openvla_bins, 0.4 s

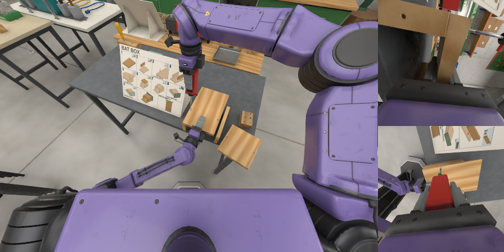R 10 -180 516, 4 51 86, 39 -80 46, 46. L 69 -31 660, 42 -79 45, 1 -49 -87, 22. Base. Head 0 60. Camera 636, 0 -50 -87

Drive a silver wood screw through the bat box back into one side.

127 125 125 128 128 128 97 128 126 125 128 128 128 0 128 128 128 128 128
